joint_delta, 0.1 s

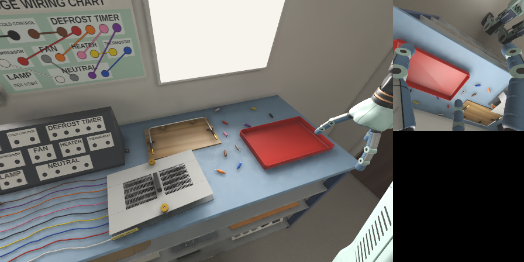R joints 57 7 97 9 70 -149, 251 -355 246, 0 0 -100, 0 100 0, 142, tips 0 -82 147, 71 41 147, -71 41 147. Torso joints 210. Base. Camera 54 185 633, 69 -22 -69, -30 -95 0

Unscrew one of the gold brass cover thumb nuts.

R493490512499497529500t500506500i495497500m505497500 B500500500
